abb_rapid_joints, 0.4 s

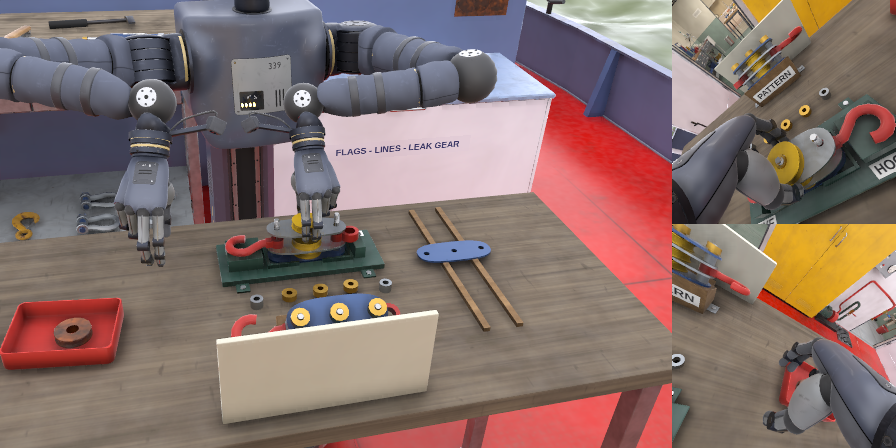R joints 120 63 -115 130 -116 81 -91, 479 -270 128, 0 0 -100, 94 -35 0, 64, tips 15 7 125, 24 86 126, 6 86 125, -10 41 66, -22 39 59. L joints 97 21 -99 129 54 -89 104, 418 -3 74, 2 0 -100, -99 11 -2, 54, tips 15 -11 125, 23 -80 125, 7 -80 125, -10 -43 56, -22 -42 51. Torso joints 639. Base. Camera 1387 -341 734, -78 32 -54, 35 93 4
T_ROB_R: MoveAbsJ [119.8,63.4,-114.7,129.6,-115.9,80.9,-91.5], vmax, fine, tool0;
T_ROB_R: g_MoveTo 64.4;
T_ROB_R: Set_thumb [14.9,6.8,124.6];
T_ROB_R: Set_index [23.9,86.2,125.6];
T_ROB_R: Set_middle [6.2,86.3,125.3];
T_ROB_R: Set_ring [-10.1,40.7,65.8];
T_ROB_R: Set_little [-21.7,39.0,59.4];
T_ROB_L: MoveAbsJ [97.3,20.5,-98.9,128.5,54.2,-89.4,104.2], vmax, fine, tool0;
T_ROB_L: g_MoveTo 53.9;
T_ROB_L: Set_thumb [15.2,-11.3,124.5];
T_ROB_L: Set_index [23.1,-80.1,125.1];
T_ROB_L: Set_middle [6.9,-80.3,125.4];
T_ROB_L: Set_ring [-9.9,-42.9,56.2];
T_ROB_L: Set_little [-21.9,-42.0,50.9];
Set_torso [639.0];
Set_base [0.0,0.0,0.0];

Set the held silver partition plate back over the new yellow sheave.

T_ROB_R: MoveAbsJ [119.8,63.5,-114.7,129.7,-116.0,80.9,-91.4], vmax, fine, tool0;
T_ROB_R: Set_thumb [15.3,6.5,124.6];
T_ROB_R: Set_index [24.0,87.1,125.6];
T_ROB_R: Set_middle [6.2,86.5,125.3];
T_ROB_R: Set_ring [-10.1,40.7,65.9];
T_ROB_R: Set_little [-21.5,39.0,59.5];
T_ROB_L: MoveAbsJ [96.6,20.2,-100.7,128.4,52.4,-88.7,105.3], vmax, fine, tool0;
T_ROB_L: g_MoveTo 38.9;
T_ROB_L: Set_thumb [17.7,-41.3,118.5];
T_ROB_L: Set_index [21.7,-64.2,122.3];
T_ROB_L: Set_middle [6.2,-65.8,122.0];
T_ROB_L: Set_ring [-10.1,-42.4,56.0];
T_ROB_L: Set_little [-21.4,-41.6,51.2];
